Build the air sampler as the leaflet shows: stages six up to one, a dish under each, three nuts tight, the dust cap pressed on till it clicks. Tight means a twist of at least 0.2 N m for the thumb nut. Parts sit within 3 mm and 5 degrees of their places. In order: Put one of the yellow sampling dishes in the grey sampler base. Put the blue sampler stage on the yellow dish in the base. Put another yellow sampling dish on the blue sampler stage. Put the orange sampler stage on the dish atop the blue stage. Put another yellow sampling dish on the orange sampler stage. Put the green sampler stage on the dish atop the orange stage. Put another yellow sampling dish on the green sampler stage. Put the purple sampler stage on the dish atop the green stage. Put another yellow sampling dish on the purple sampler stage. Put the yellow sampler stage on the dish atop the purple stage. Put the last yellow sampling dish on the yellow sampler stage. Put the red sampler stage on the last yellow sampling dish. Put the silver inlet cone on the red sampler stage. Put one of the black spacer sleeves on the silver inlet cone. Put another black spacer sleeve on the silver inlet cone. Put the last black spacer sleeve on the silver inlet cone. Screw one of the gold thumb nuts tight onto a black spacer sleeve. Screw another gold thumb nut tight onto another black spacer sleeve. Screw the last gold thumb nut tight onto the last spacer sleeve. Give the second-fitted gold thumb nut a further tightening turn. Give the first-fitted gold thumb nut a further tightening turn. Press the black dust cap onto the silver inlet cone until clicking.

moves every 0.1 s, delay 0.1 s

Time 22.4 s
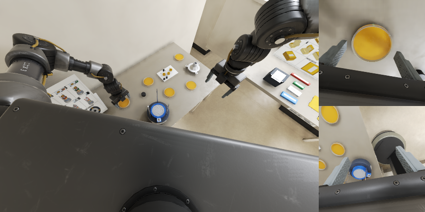C567 R573608322500600500559500419098e625514301 L437679335500600500563500578102e394567330

hold
hold
L500499500500500500481
hold
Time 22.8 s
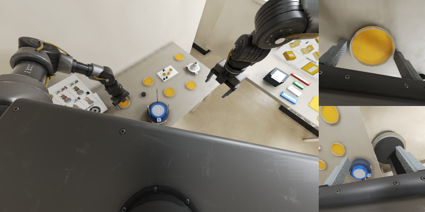C567 R573607322500600500559500419098e625514301 L437683335500600500563500577102e394568330

hold
hold
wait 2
L500498500
L501489500
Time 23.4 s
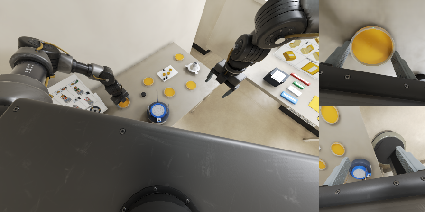C567 R573607322500600500559500419098e625514301 L437683335500600500563500577086e394568329

L502478499500501500500
L508464497500504500500
L515455494500507500500
L523450492500510500500e507468512
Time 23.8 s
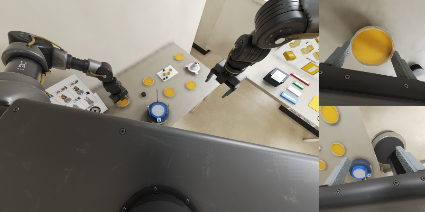C567 R573607322500600500559500419098e625514301 L439673335500600500566500575086e393564330

L528450490500511500500e516468515
L530450490499511500500e523468516
L531450490499510500500
L531450489499511500500
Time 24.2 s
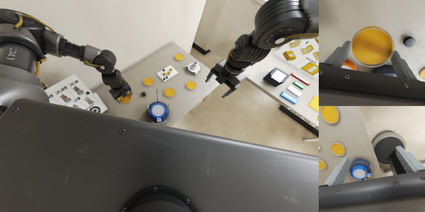C567 R573607322500600500559500419098e625514301 L450653331500600500576500565086e397551335

L531450489500511500500
L531450489500511501500
L532451489500510501500e535458511
L535454488499510500500e540458507
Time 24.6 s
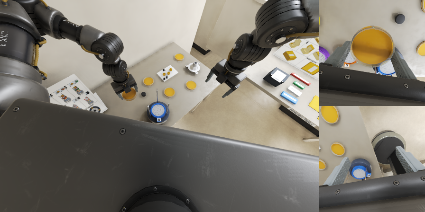C567 R573607322500600500559500419098e625514301 L462633327500600501585500553086e408538340

L539457486499511500500e542460506
L543463482499511500500
L546469479500511500500
L548479475500511500500
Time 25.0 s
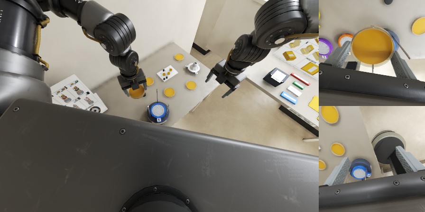C567 R573608322500600500559500419098e625514301 L478617322500600500591500541086e425523343

L549486471500511500500
L549491466499510500500e566488494
L547493463499510500500
L543494462500510500500
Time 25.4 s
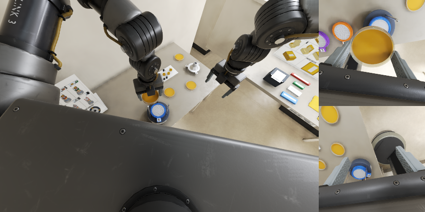C567 R573607322500600500559500419098e625514301 L497611310500600500596500527086e450516343

L538495464500509499500
L531496469500508499500
L524496475500506499500
L514498486
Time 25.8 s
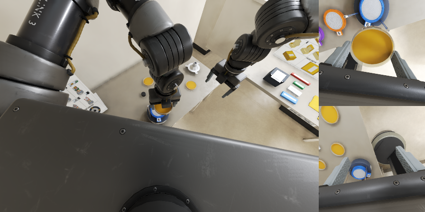C567 R573607322500600500559500419098e624514301 L511610297500600500599500515086e472513338

L506499495499501500500
L500500500
hold
hold
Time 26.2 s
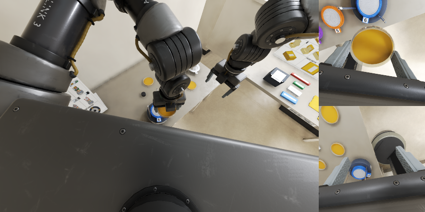C567 R573607322500600500559500419098e625514301 L514609294500600500599500513086e477513335

hold
B499500500
B491500500
B477500500
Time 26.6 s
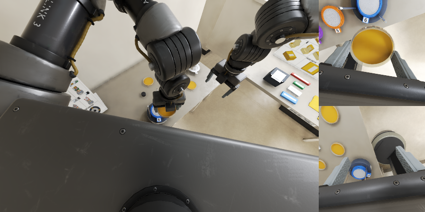C567 R573607322500600500559500419098e625514301 L514609294500600499599500513086e477513336

B461500501
B451500502
B445500502
B446500502
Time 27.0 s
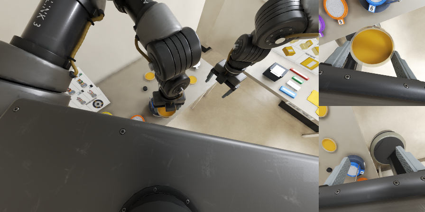C567 R573608322500600499559500419098e625514303 L513609294500600499599500513086e477513338

L500500500501500500500 B453500501
B466500501
B483500500
L501501506499500500500 B495500495
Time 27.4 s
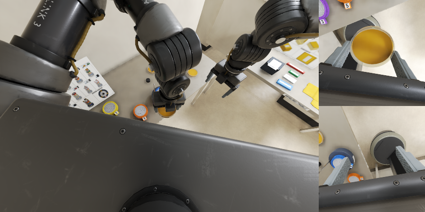C567 R573607322500600500559500419098e625514303 L514609295500600501599500514086e478513338

B500500483
B501500467
R502499497 B501500452
L503499496 B500500440
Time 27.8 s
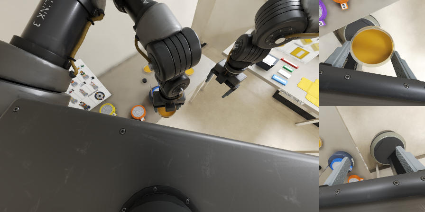C567 R573607322500600499559499419098e624514302 L514609294500600500599500513086e476513334

B500500431
B500500427
R500501501500501500500 B500500426
B500500428
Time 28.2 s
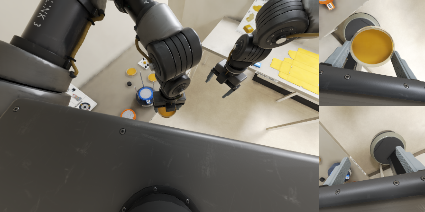C567 R573607322500600500559500419098e622514304 L514609294500600500599500514086e474513335

B500500435
B500500444
B500500457
B500500472
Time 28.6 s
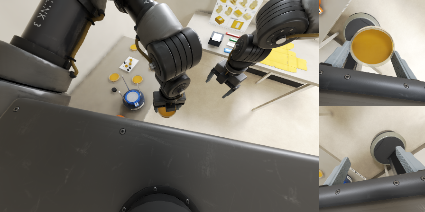C567 R573607322500600500558500419098e623514303 L514609295500600500599500514086e475513335

R497499501 B501500488
R496499502500499500500 L497500501 B505500498
B513500501
B523500501
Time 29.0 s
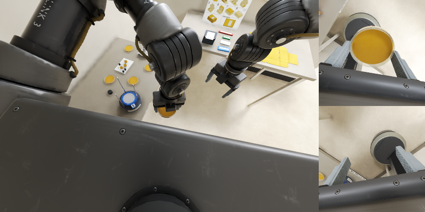C567 R573607322500600500559500419098e625514301 L514609295500600500599500513086e478513336

B533500500
L502501504 B542500500
B550500500
B557500500
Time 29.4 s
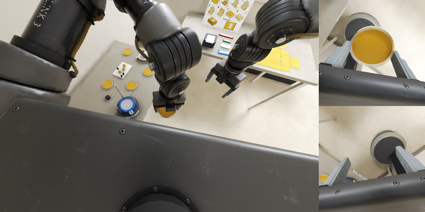C567 R573607322500600500559500419098e624514299 L514609295500600500599500514086e477513333

B563500501
B567500501
B569500501
B569500500
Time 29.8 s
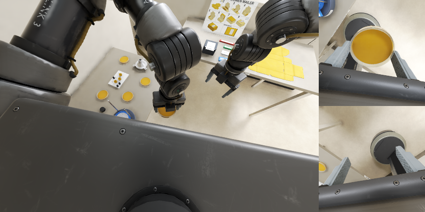C567 R573607322500600500559500419098e625514298 L514609295500600500599500513086e477513332

B570500501
B568500501
B564500501
B558500500
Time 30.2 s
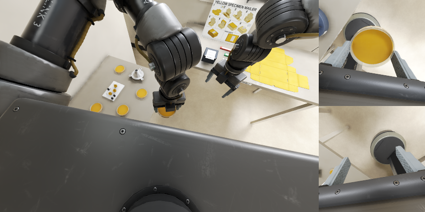C567 R573607322500600500559500419098e624514297 L514609294500600500599500514086e477513332

B551500500
B543500500
B534500501
B526500501
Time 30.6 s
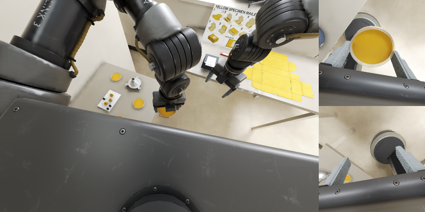C567 R573608322500600500559500419098e624514298 L514609294500600500599500514086e477513333

B516500500
B506500501
B500500505
B499500511
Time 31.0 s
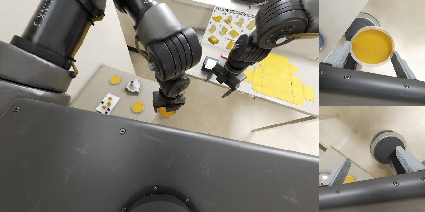C567 R573608322500600500559500419098e625514299 L514609294500600500599500514086e477513334

B499500519
B500500526
R499501503 B500500534
B500500540
